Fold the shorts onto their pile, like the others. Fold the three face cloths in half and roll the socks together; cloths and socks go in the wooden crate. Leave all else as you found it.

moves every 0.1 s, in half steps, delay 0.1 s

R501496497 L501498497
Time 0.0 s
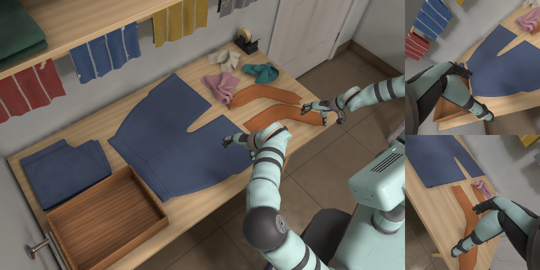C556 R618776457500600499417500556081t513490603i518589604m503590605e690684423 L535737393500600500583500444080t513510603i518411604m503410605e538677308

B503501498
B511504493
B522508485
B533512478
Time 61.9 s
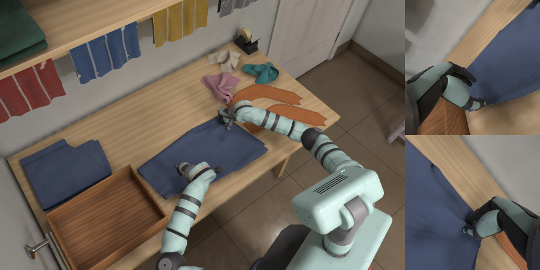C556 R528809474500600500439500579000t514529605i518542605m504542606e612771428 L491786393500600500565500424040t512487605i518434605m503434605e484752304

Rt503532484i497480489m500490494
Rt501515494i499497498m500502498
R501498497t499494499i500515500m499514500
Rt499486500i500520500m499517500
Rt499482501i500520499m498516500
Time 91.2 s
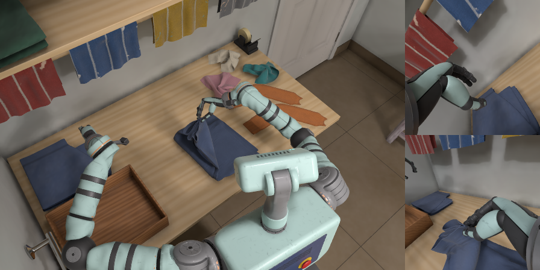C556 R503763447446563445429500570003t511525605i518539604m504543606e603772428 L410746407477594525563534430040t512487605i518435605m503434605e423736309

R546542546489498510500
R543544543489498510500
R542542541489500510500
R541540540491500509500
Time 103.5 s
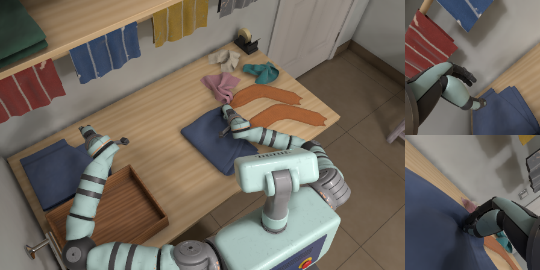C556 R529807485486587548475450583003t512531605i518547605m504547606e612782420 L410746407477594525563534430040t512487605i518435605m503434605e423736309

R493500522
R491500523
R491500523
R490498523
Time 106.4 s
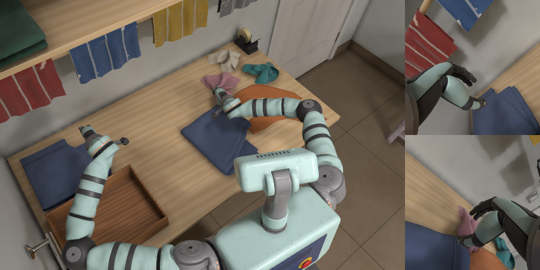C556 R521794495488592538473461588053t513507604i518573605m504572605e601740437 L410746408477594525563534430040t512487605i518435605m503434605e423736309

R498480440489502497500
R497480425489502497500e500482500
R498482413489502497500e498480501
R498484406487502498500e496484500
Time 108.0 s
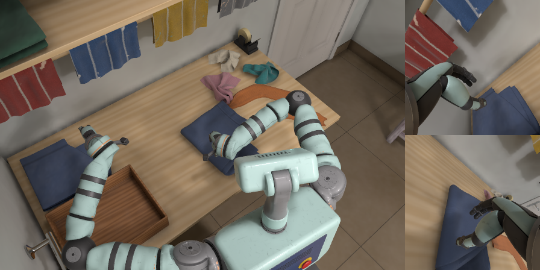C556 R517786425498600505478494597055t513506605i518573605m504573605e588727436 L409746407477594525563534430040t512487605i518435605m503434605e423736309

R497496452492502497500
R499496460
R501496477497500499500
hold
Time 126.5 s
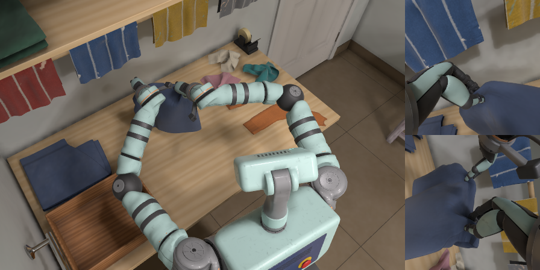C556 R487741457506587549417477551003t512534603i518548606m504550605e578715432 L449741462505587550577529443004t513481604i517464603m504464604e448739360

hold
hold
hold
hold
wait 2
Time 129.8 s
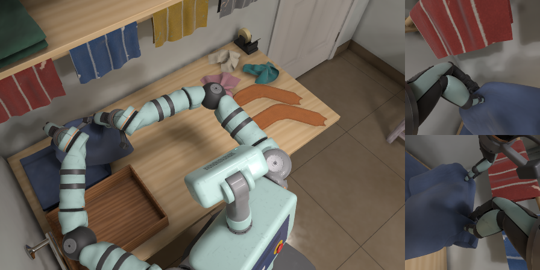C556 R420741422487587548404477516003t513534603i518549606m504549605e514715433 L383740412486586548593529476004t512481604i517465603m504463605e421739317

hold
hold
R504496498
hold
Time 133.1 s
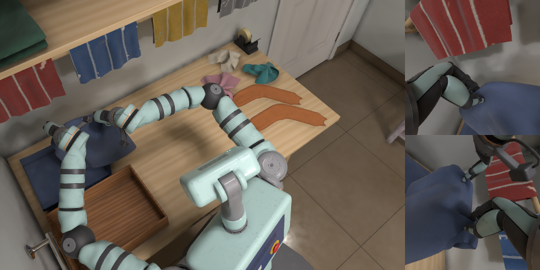C556 R420740422487587548404476516003t513534603i518549606m504549605e513718434 L383740413486586548593529476004t512481604i517465603m504463605e419742318

hold
R502498499
hold
R494496497503498501500 L496496493504498503500
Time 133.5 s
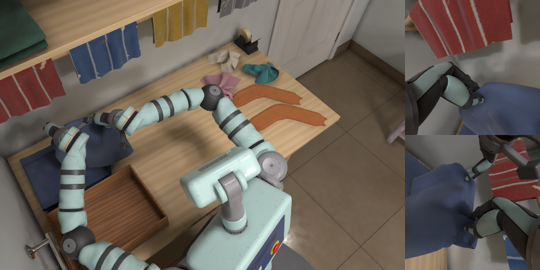C556 R420741422487587548404477516003t513534603i518549606m504549605e512719434 L383741413486587548593529476004t512481604i517465603m504463605e419743318

R482496496509494504500 L486496487509494504500
R471496492514492506500 L475498479513492504500
R462496488516492505500 L465500471516492505500
R492496484502500499500 L492498484502500499500 B500500500
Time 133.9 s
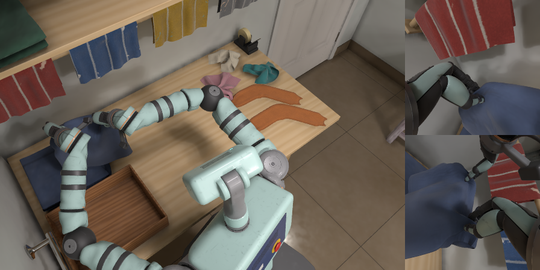C556 R418741424483584552404473512003t513534603i518549606m504549605e510720433 L382740413482584552592533480004t512480604i517465603m504463605e418744316

hold
R499496489
hold
hold
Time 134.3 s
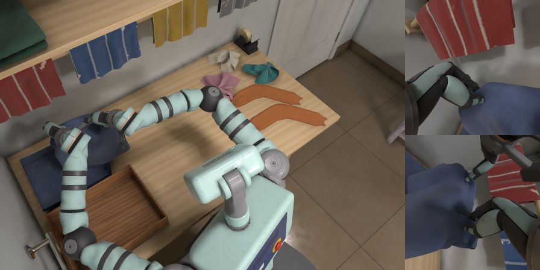C556 R417741424483584552404473512003t513534603i518549606m504549605e510720432 L382740413482583552592533480004t512480604i517465603m504463605e418744316

L494498488502500499500
L500494491
L503492494
L504492498
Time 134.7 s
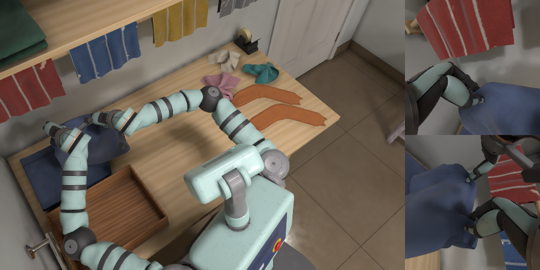C556 R417741423483583552404473512003t513534603i518549606m504549605e510720432 L382739413482583552592533479004t512480604i517465603m504463605e418744316

L503492501
hold
L500498500
hold
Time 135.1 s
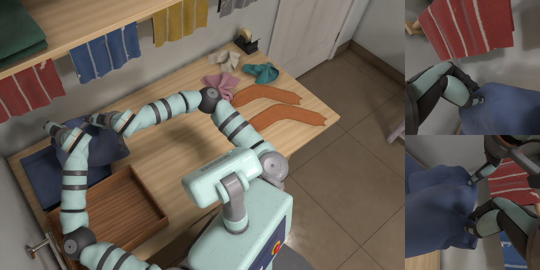C556 R416741422483583553404473512003t513534603i518549606m504549605e510720432 L383738413482583553592533480004t512480604i517465603m504463605e419743318

hold
Le497486495
L503494496e492462484
Le492444480
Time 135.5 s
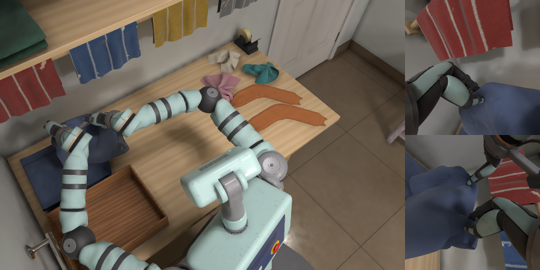C556 R416741423483583553404474512003t513534603i518549606m504549605e511720433 L383739414482583552592533480004t512480604i517465603m504463605e419742318

Le496438479
L504498498
hold
hold
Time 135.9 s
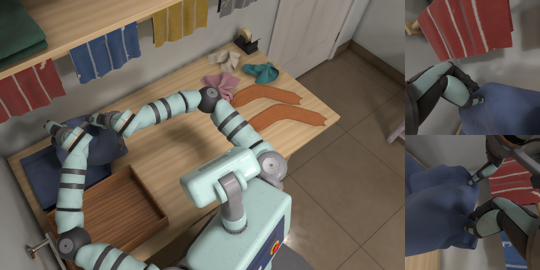C556 R416741423484583553404474512003t513534603i518549606m504549605e511720433 L383738414482583553592533480004t512480604i517465603m504463605e418738316

hold
hold
hold
hold
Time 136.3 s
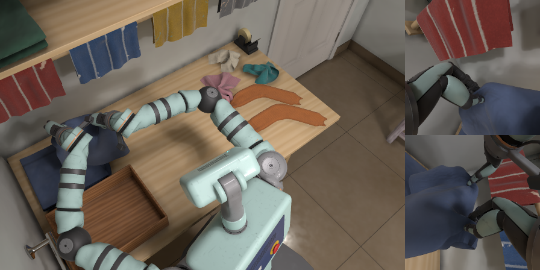C556 R416741423484583553404474512003t513534603i518549606m504549605e511720433 L383739414482583553592533480004t512480604i517465603m504463605e418738316

hold
hold
hold
hold
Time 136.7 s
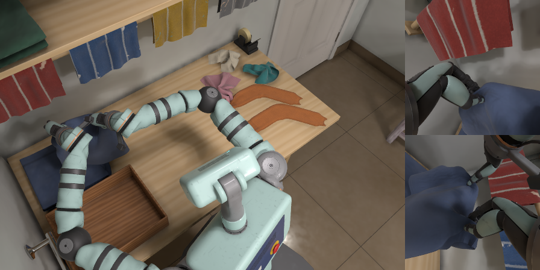C556 R416741423484583553404474512003t513534603i518549606m504549605e511720433 L383739414482583553592533480004t512480604i517465603m504463605e418738316

hold
hold
hold
hold
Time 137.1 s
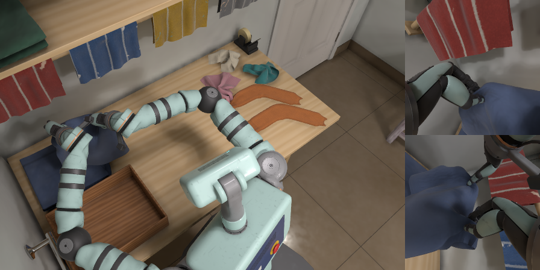C556 R416741423484583553404474512003t513534603i518549606m504549605e511720433 L383739414482583553592533480004t512480604i517465603m504463605e418738316

hold
hold
hold
hold
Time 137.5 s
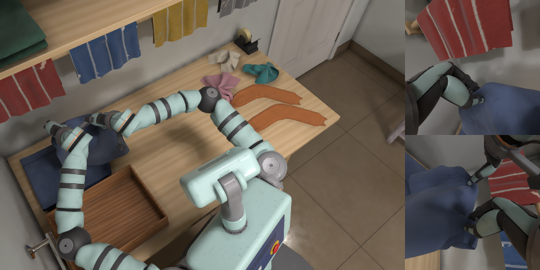C556 R416741423484583553404474512003t513534603i518549606m504549605e511720433 L383739414482583553592533480004t512480604i517465603m504463605e418738316

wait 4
R501496497 L501496497 B500499500
R497496495 L497496495 B499496501
R495496494 L495494494 B498493502
R494496492 L495494494 B497491502
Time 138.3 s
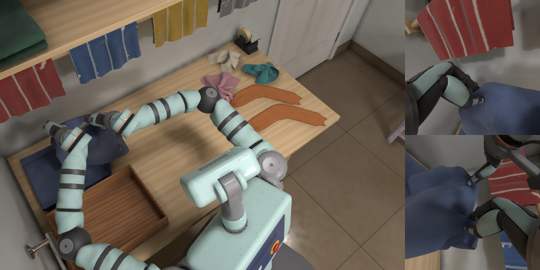C556 R416741422484583553404474512003t513534603i518549606m504549605e510720433 L383739414482583553592533480004t512480604i517465603m504463605e418738316

R491496491500502500500 L492494493501502502500 B497490502
R488496490 L488496490 B497488503
R486498490 L483496489 B496486503
R486498490 L484496490 B496486503
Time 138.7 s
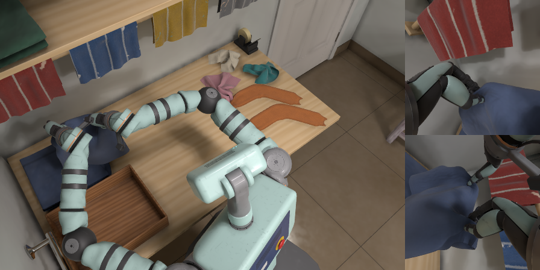C556 R416741422484583553404474512003t513534603i518549606m504549605e510720432 L383739414482583553592533480004t512480604i517465603m504463605e421739317

R487496489501502502500 L488494490500502500500 B496487503
R487494489 L486496490 B496487503
R487494489 L486498490 B497488503
R490496489 L491496491 B497490503
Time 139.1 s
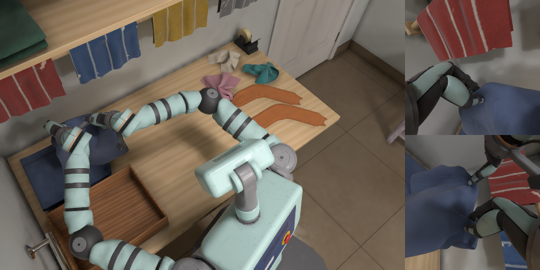C556 R416741423484583553404474512003t513534603i518549606m504549605e511720432 L383739414482583553592533480004t512480604i517465603m504463605e426739318

R492498493 L492496493 B498492502
R496496493 L495496494 B498494501
R498496496 L500496496500502500500
L503496496
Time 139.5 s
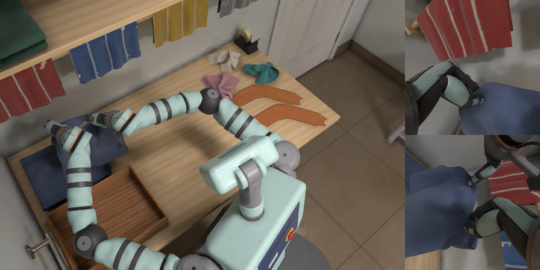C556 R416741423483583553404474511003t513534603i518549606m504549605e511721432 L383739414482583552592533480004t512480604i517465603m504463605e429739318

hold
hold
hold
hold
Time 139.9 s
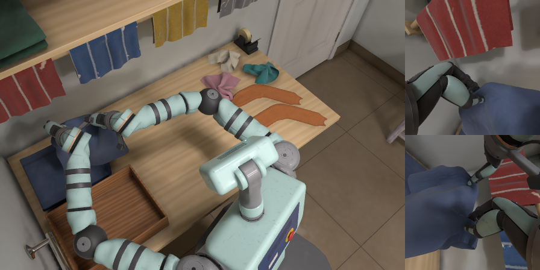C556 R416741423483583553404474511003t513534603i518549606m504549605e511721431 L383739414482583553592533479004t512480604i517465603m504463605e429739318

hold
hold
hold
hold
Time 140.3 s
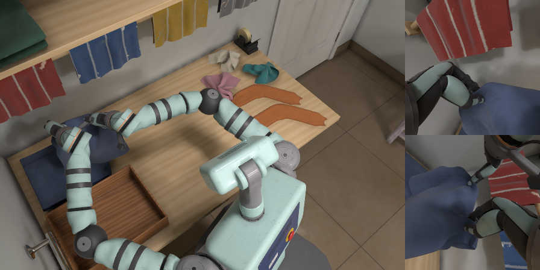C556 R416741423483583553404474511003t513534603i518549606m504549605e511721432 L383739414482583553592533479004t512480604i517465603m504463605e429739318

hold
hold
hold
hold
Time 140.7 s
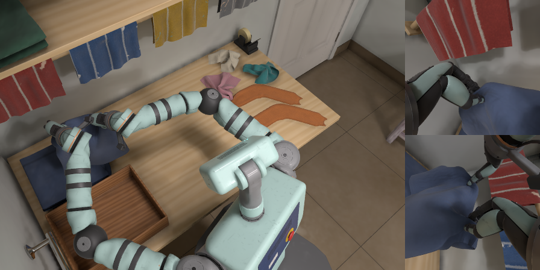C556 R416741423483583553404474511003t513534603i518549606m504549605e511721432 L383739414482583553592533479004t512480604i517465603m504463605e429739318

hold
hold
hold
hold
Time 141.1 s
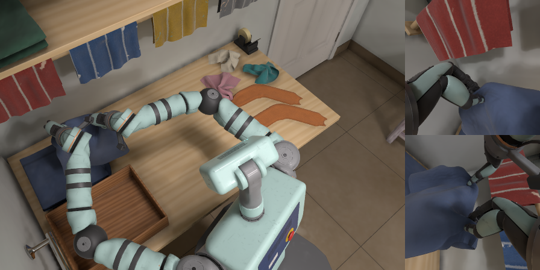C556 R416741423483583553404474511003t513534603i518549606m504549605e511721432 L383739414482583553592533479004t512480604i517465603m504463605e429739318

hold
hold
hold
hold
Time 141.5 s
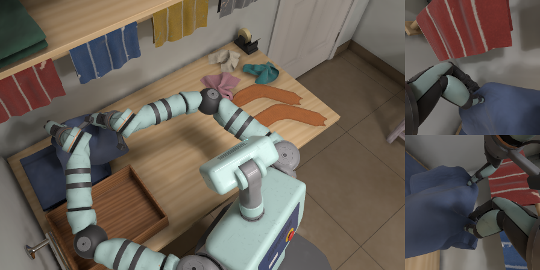C556 R416741423483583553404474511003t513534603i518549606m504549605e511721432 L383739414482583553592533479004t512480604i517465603m504463605e429739318

hold
hold
hold
hold
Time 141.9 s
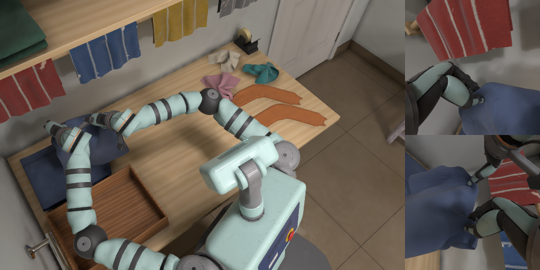C556 R416741423483583553404474511003t513534603i518549606m504549605e511721432 L383739414482583553592533479004t512480604i517465603m504463605e429739318

hold
hold
hold
hold
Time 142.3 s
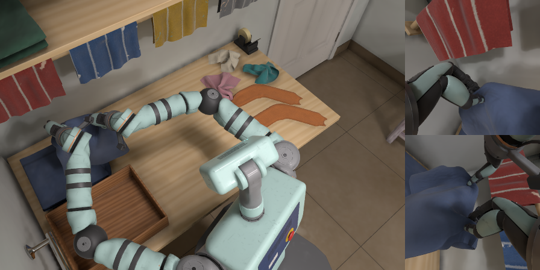C556 R416741423483583553404474511003t513534603i518549606m504549605e511721432 L383739414482583553592533479004t512480604i517465603m504463605e429739318

hold
hold
hold
hold
hold
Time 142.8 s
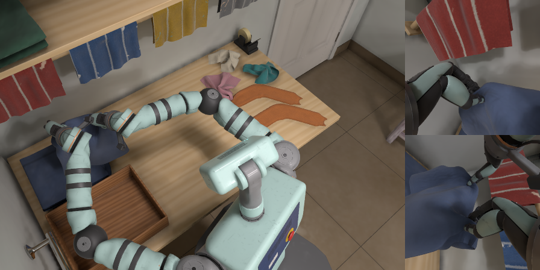C556 R416741423483583553404474511003t513534603i518549606m504549605e511721432 L383739414482583553592533479004t512480604i517465603m504463605e429739318

R495496503505496502500 L494498497505498502500
R482496505512494505500 L484498495512494505500
R474498507515492508500 L476500492514492506500
R472498510518490509500 L471500492517490507500
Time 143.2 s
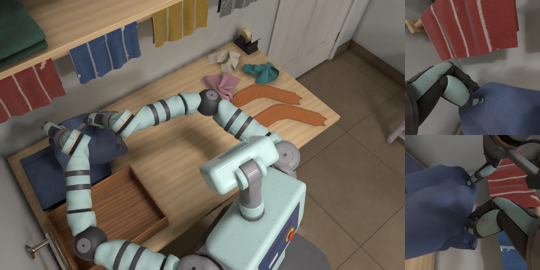C556 R413741424480580557405471507003t513534603i518549606m504549605e511721431 L380739414479580557592536484004t512480604i517464603m504463605e429740317

R470496511518490509500 L468500494520488508500
R467496510519490510500 L467500493521488509500
R465498511521488509500 L467502493521490509500
R465498511521488509500 L467502493523490509500
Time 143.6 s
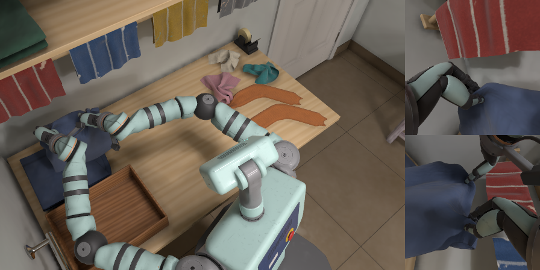C556 R404741427470569566407465495003t513534603i518549606m504550605e508724428 L372740413469569565590543497004t512480604i517464603m504463605e428744316

R470498511519488510500 L467502493520488508500
R472498510518490509500 L470500495518490509500
R476496510515492508500 L476500497517490507500
R483496507513492507500 L482498496514492506500
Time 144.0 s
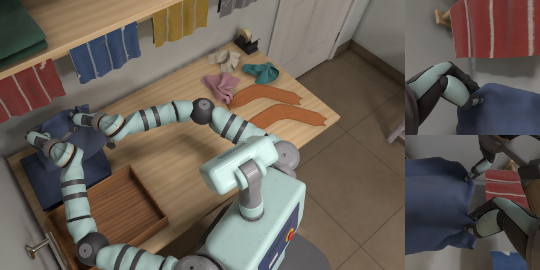C556 R396741429461557572410461482003t513534603i518549606m504550606e506726425 L363741412461557572588547511004t512480604i517465603m504463605e429748316

R493496504 L491496496
L501496497
R506496499501500502500
R506496499
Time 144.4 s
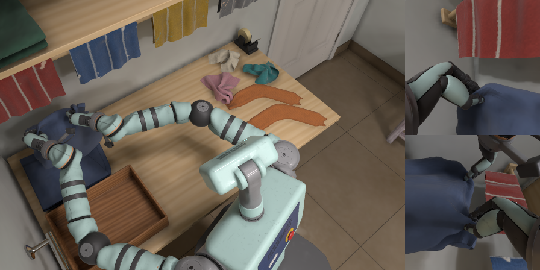C556 R394741430458553573411460478003t513534603i518549607m504550606e505727424 L361741411458553573586548515004t512480604i517465603m504463605e429750317

hold
hold
hold
L506494499
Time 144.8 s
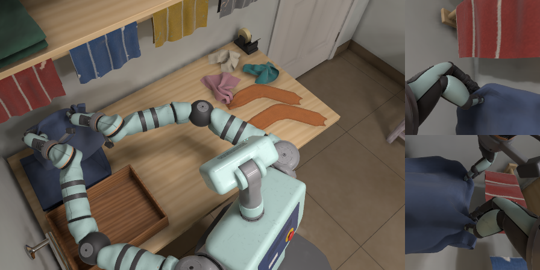C556 R394741430458553573411460478003t513534603i518549607m504550606e505727424 L361741411458553573586548515004t512480604i517465603m504463605e429750317

R507494501
L506496499
hold
hold
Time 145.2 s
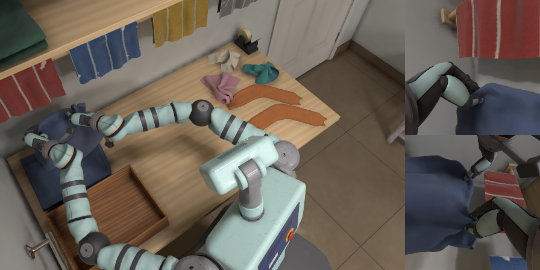C556 R394741431458553573411460478003t513534603i518549607m504550606e505727424 L361741411458553573586548515004t512480604i517465603m504463605e429750317

hold
R506494499 L504492500
R506492499e496502500 L506490499e496502505
Re494510505 Le489510506
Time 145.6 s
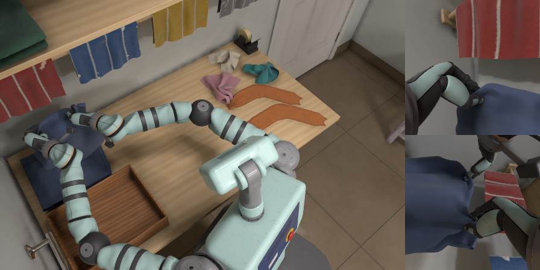C556 R394740430458553573411460478003t513534603i518549607m504550606e505727424 L361740412458553573586548515004t512480604i517465603m504463605e429750317

Re493520508 Le488520506
R503494501e493520508 L502492499e489522508
Re492520506 L504494498e489520508
R506494499 L506494499e493514508
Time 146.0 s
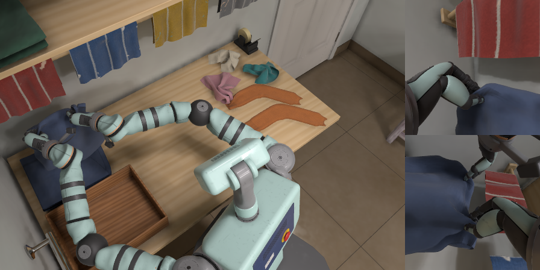C556 R394741431458553573411460478003t513534603i518549607m504550606e504730426 L361741412458553573586548515004t512480604i517465603m504463605e426754317

Le497506508
hold
hold
hold
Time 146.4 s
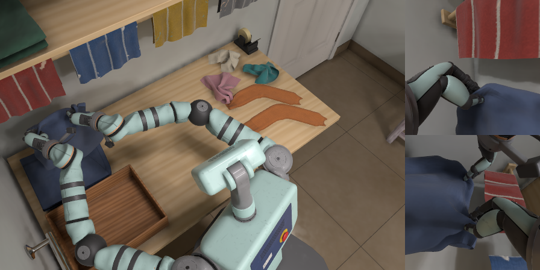C556 R394740430458553573411459478003t513534603i518549607m504550606e504731428 L361740411458553573586548515004t512480604i517465603m504463605e425756317

L502498499
hold
L504496503 B500499501
R505496504 L504494507 B499497504
